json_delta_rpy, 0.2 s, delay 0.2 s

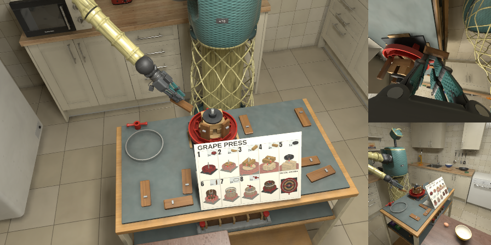R 507 -200 1014, 14 67 -73, -98 20 0, 15. Base. Camera 1598 35 2110, -64 -13 -76, -11 99 -8

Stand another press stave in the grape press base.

{"arm": {"position": {"x": -7.0, "y": 6.6, "z": 7.2}, "rotation": {"roll": -3.8, "pitch": 0.0, "yaw": 7.3}, "grip": 0.06}}
